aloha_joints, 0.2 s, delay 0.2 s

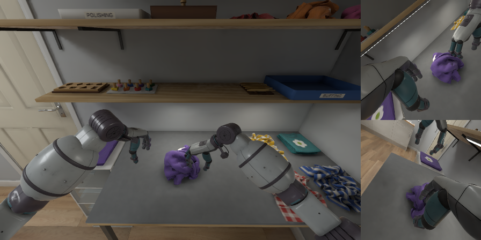R joints 55 34 -38 101 67 -78 -27, 674 -90 937, -1 0 -100, 37 93 0, 56, tips 21 20 153, 30 96 155, 6 96 154. L joints 53 42 -31 119 44 -88 26, 662 183 1039, -1 0 -100, -95 32 1, 70, tips 21 -13 153, 30 -103 155, 6 -103 154. Torso joints 523. Base. Head 0 32. Camera 173 0 1520, 85 0 -52, 0 -100 0
[0.924, 0.730, -0.535, 2.084, 0.771, -1.528, 0.461, 0.59, 0.021, -0.013, 0.153, 0.030, -0.103, 0.155, 0.006, -0.103, 0.154, 0.954, 0.585, -0.658, 1.768, 1.177, -1.355, -0.463, 0.47, 0.021, 0.020, 0.153, 0.030, 0.096, 0.155, 0.006, 0.096, 0.154, 0.523, 0.000, 0.000, 0.000, 0.000, 0.550]

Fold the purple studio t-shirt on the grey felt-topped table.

[0.923, 0.730, -0.534, 2.084, 0.772, -1.527, 0.461, 0.59, 0.022, -0.013, 0.153, 0.030, -0.103, 0.155, 0.006, -0.103, 0.154, 0.955, 0.529, -0.685, 1.630, 1.144, -1.286, -0.547, 0.47, 0.021, 0.020, 0.153, 0.030, 0.097, 0.155, 0.006, 0.096, 0.154, 0.523, 0.000, 0.000, 0.000, -0.002, 0.550]
